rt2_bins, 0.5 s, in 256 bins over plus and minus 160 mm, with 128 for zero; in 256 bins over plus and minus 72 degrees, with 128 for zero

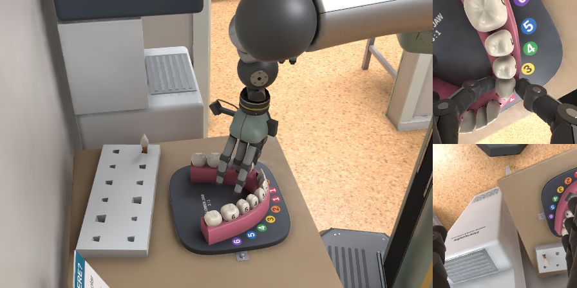R 336 -1 271, 0 0 -100, 0 100 0, 126, tips 0 -75 145, 23 74 147, 0 74 147, -23 74 147. L 386 194 72, 2 2 -100, -44 -90 -2, 19, tips 0 19 144, 23 -77 145, 0 -17 147, -23 -83 144. Camera 364 1017 790, 9 -77 -63, -99 -12 2

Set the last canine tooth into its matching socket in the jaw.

0 128 128 128 128 128 128 0 128 128 128 128 128 128 128 128 128 128 128 128 129 129 140 128 128 129 196 128 132 128 128 124 126 128 123 128 128 126 126
